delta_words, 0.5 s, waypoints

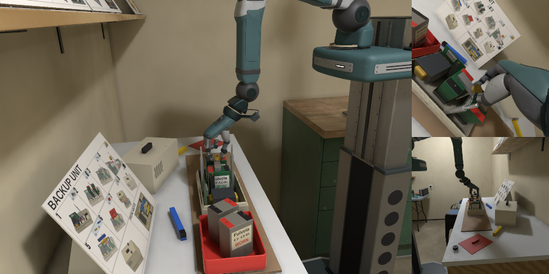R 15 443 1014, -1 100 2, -96 -1 -28, 9, tips 13 30 124, 17 64 126, 7 44 69. Camera 587, -2 35 94, 100 5 0

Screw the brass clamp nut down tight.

R right 0 open 8t499495500i502504500m500500499
